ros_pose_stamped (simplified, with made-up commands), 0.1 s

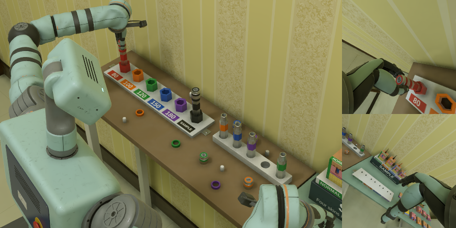R 317 -470 329, 0 0 -100, 100 0 0, 81, tips 13 -10 103, 18 89 104, 3 90 105. L 499 552 124, 0 0 -100, -33 -94 0, 22, tips 12 -21 105, 20 -55 106, 6 -54 106. Base. Camera -212 -875 1237, 39 63 -67, 82 -57 -5
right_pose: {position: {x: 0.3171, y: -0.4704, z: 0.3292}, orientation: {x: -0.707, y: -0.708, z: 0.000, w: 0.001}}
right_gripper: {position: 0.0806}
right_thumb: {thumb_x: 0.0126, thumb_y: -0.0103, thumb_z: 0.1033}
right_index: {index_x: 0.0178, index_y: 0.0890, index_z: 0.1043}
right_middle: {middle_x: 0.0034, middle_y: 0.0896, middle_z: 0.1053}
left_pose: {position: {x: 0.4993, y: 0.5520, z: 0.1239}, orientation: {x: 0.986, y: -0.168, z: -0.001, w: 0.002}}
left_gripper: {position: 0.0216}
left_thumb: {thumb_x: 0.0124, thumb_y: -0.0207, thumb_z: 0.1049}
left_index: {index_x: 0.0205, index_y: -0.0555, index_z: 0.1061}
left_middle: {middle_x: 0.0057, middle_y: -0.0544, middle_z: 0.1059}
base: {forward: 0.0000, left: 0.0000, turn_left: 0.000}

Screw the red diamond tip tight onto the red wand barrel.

right_pose: {position: {x: 0.3168, y: -0.4704, z: 0.3293}, orientation: {x: -0.707, y: -0.708, z: 0.000, w: 0.002}}
left_pose: {position: {x: 0.4996, y: 0.5522, z: 0.1233}, orientation: {x: 0.956, y: -0.295, z: 0.000, w: 0.001}}
left_gripper: {position: 0.0058}
left_thumb: {thumb_x: 0.0135, thumb_y: -0.0297, thumb_z: 0.1023}
left_index: {index_x: 0.0194, index_y: -0.0516, index_z: 0.1040}
left_middle: {middle_x: 0.0047, middle_y: -0.0518, middle_z: 0.1037}
base: {forward: 0.0001, left: -0.0001, turn_left: 0.000}
